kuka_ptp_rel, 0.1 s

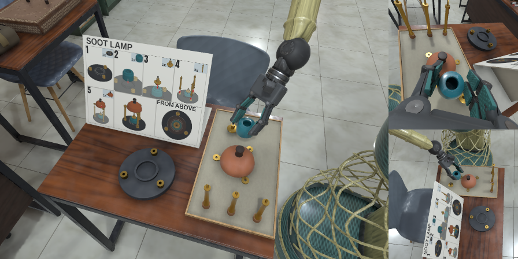R joints 119 24 49 133 35 24 77, 547 117 111, 25 63 -73, 93 -37 0, 56. Torso joints 563. Camera 472 605 671, 28 -56 -78, -90 -44 -1

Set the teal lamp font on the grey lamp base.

PTP_REL {A1 0.50, A2 -1.90, A3 1.27, A4 -1.88, A5 2.21, A6 1.29, A7 1.54}
GRIP(43.0)
